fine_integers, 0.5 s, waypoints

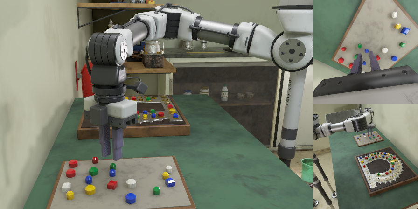R 723 107 69, 0 0 -100, -72 70 0, 22. Base. Camera 743 753 364, -17 -94 -28, -98 18 1
72326,10738,6897,12231,-28915,50,2192,0,0,0

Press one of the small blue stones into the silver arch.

72369,11123,5652,12255,-28937,13,2192,-5,-10,1
